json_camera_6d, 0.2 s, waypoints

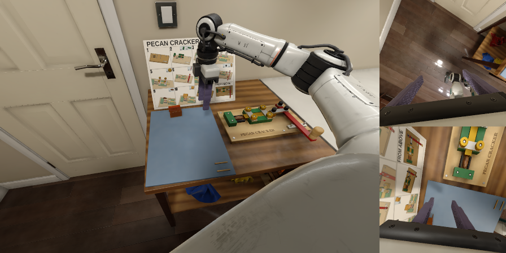R 57 -101 590, 0 70 72, 22 70 -68, 56. L -440 186 175, 0 69 72, 66 -54 52, 128. Base. Head -29 46. Camera 446, 0 -70 -72
{"right": {"position": [0.057, -0.101, 0.590], "rotation": [0.975, -0.162, 0.152, 0.222, 0.697, -0.682], "gripper": 0.056}, "left": {"position": [-0.440, 0.186, 0.175], "rotation": [-0.755, -0.473, 0.455, 0.656, -0.543, 0.524], "gripper": 0.128}, "base": [0.000, 0.000, 0.000], "head": [-0.515, 0.801]}

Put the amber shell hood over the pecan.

{"right": {"position": [0.011, -0.107, 0.598], "rotation": [0.972, -0.171, 0.163, 0.236, 0.695, -0.679], "gripper": 0.057}, "left": {"position": [-0.440, 0.186, 0.176], "rotation": [-0.755, -0.472, 0.455, 0.656, -0.544, 0.524], "gripper": 0.128}, "base": [0.000, 0.000, 0.000], "head": [-0.514, 0.801]}
